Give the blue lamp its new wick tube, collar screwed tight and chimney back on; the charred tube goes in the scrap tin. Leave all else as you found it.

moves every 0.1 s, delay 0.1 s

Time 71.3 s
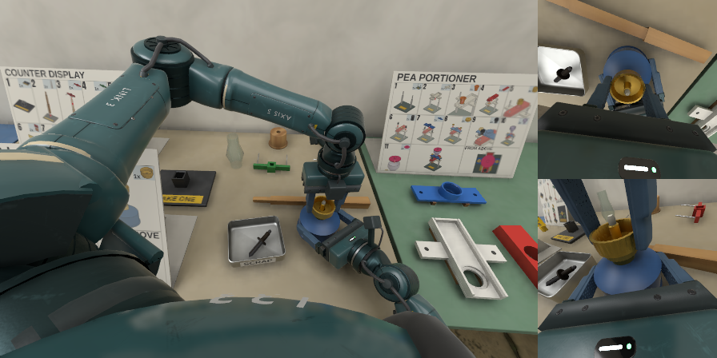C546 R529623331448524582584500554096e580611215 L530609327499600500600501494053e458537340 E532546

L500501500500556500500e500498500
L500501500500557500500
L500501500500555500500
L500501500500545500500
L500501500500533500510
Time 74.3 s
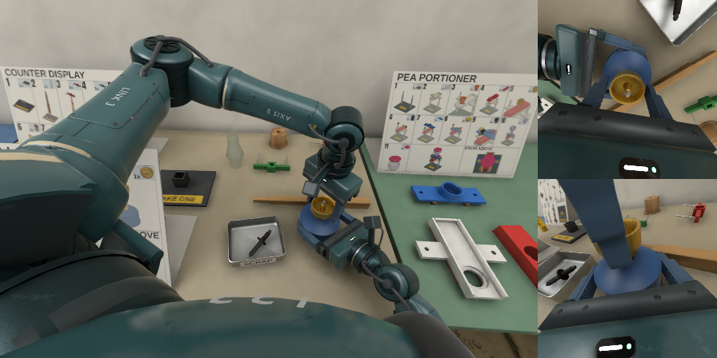C546 R530623331448524582584500554096e580611214 L530610327500600500433500574063e458537340 E532546

L500500500500493500500
hold
L500500500500502500500
L500500500500512500500
L500500500500525500500e500498500
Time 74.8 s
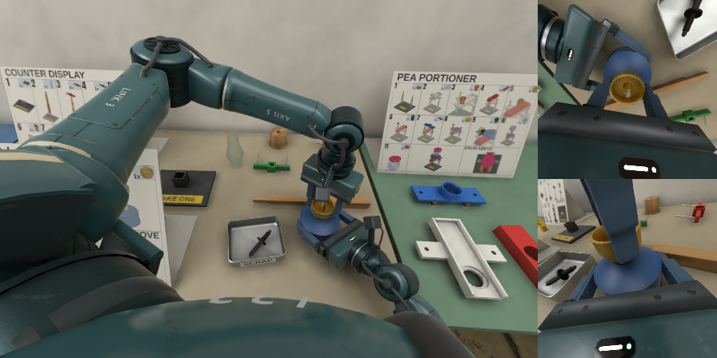C546 R530623331448524582584500554096e580611214 L530610327500600500421500562053e458537340 E532546

L500500500500540500500
L500500500500551500500
L500500500500557500500
L500500500500559500500e500499500
L500500500500558500500
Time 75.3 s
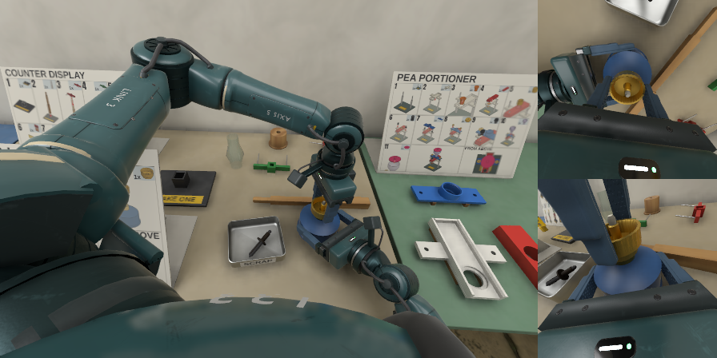C546 R530623331448524582584500554096e580611214 L529610327500600500486500599053e458538340 E532546

L500500500501558500500
L500500500501559500500
L500500500500559500500
L500500499500558500500e499497500
L500500499500558500500
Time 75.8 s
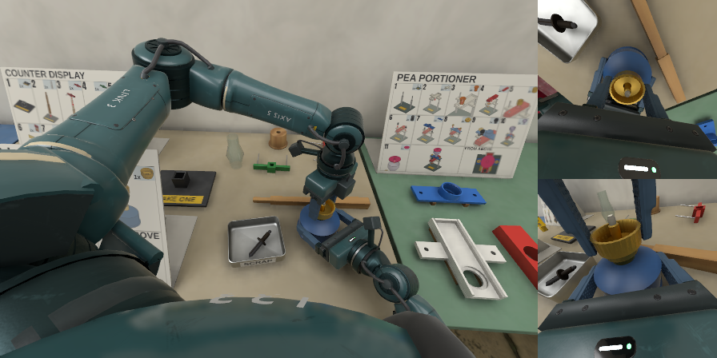C546 R529623331448524582584500554096e580611214 L529610327499600500581501558053e458538340 E532546

L500500499500558500500
L500500499500559500500
L500500499500559500500
L500500499499558500500
L499500499499558500500e499498500
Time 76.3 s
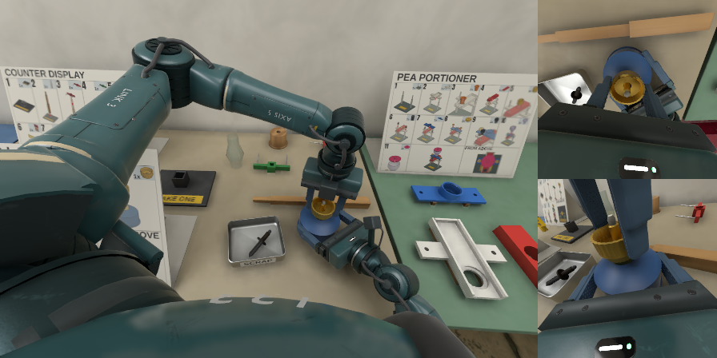C546 R529623331448524582584500554096e580611214 L530610327499600500590501456053e459538340 E532546

L499500499500556500500
L499500499500546500500
L499500500499533500510
L499500500499518500500
L500500500500506500500
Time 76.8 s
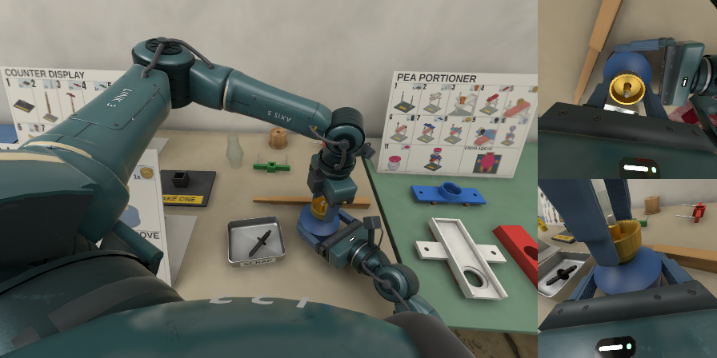C546 R529623331448524582584500554096e580611214 L530610327499600500522500402057e458538340 E532546

hold
hold
hold
L500500500500480500500
L500500500500461500500
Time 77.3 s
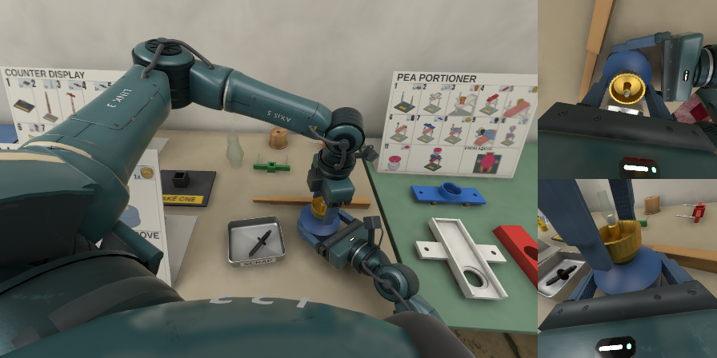C546 R530623331448524582584500554096e580611214 L530610327499600500519500402063e458538340 E532546

L500500500500450500500e500499500
L500500501500446500500
L500500500500445500500
L500500500500445500500e499497500
L500500500500445500500
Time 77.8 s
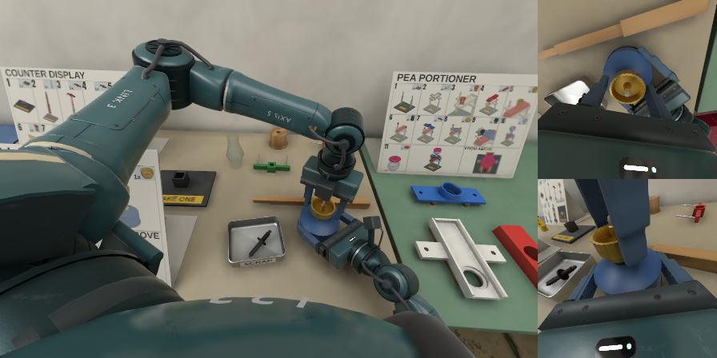C546 R530623331448524582584500554096e580611214 L529610327499600500591500459063e458538340 E532546

L500500500500445500500
L500501500500445500500
L500500500500445500500
L500500500500444500500e500498500
L500500500500444500500
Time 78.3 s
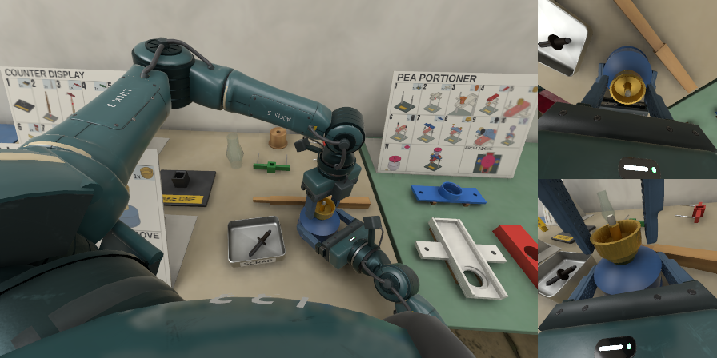C546 R530623331448524582584500554096e580611214 L530610327499600500582501557063e458538340 E532546

L500500500500445500500
L500500500500445500500
L500500500500445500500e499498500
L500500500500445500500
L500500500500445500500
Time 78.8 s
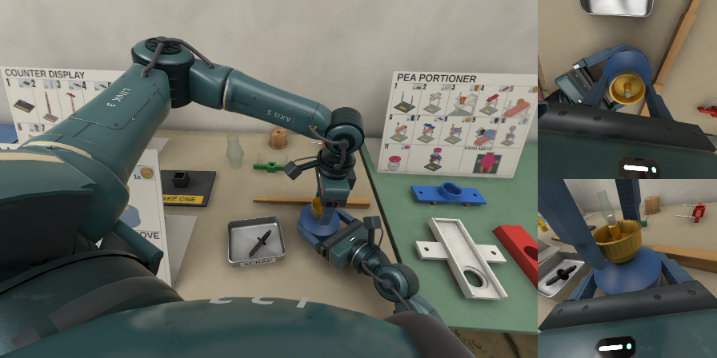C546 R530623331448524582584500554096e580611214 L530610327500600500493500600063e458537340 E532546

L500500500500446500500
L500500500500454500500
L500500500500464500479e500498500
L500500500500480500500
L500500500500493500500
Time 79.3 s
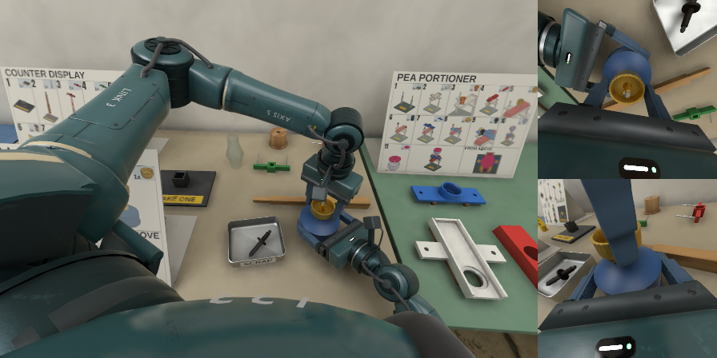C546 R530623331448524582584500554096e580612214 L530610327500600500422500563055e458538340 E532546

hold
L500500500500502500500
L500500500500512500500
L500500500500524500500
L500500500500538500500
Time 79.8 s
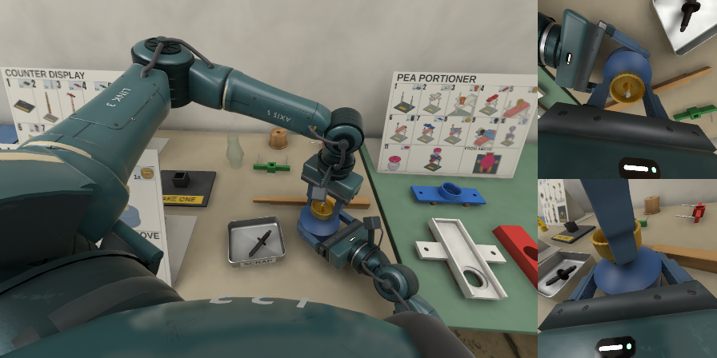C546 R530623331448524582584500554096e580611214 L530610327500600500429500570053e458538340 E532546

L500500500500549500500
L500500500500554500500e500499500
L500500500500554500500
L500500500500554500500
L500500500500554500500
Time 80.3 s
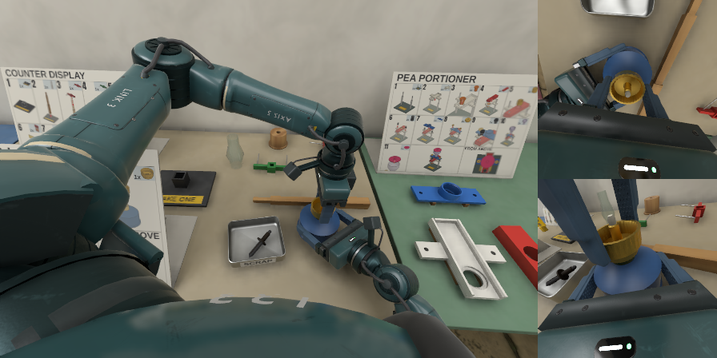C546 R530623331448524582584500554096e580611214 L530611327500600500512500599053e458538340 E532546

L500500500500555500500e499497500
L500500500500555500500
L500500500500554500500
L500500499500554499500
L500500499500554499500
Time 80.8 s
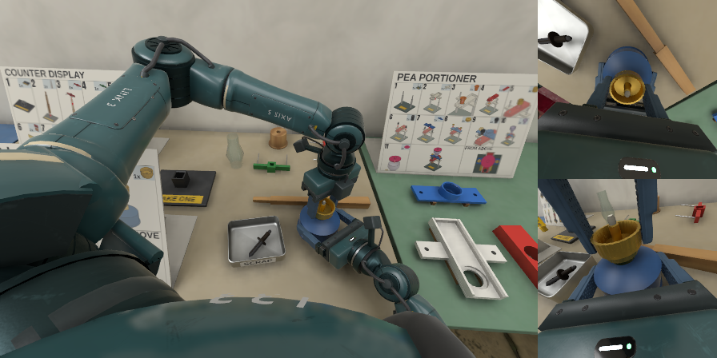C546 R529623331448524582584500554096e580611214 L530610327499600500590501543053e459537340 E532546

L500501499500554500500
L500501500500552500500
L500501500500548500500e500498500
L500500499500543499500
L499500499500539499500
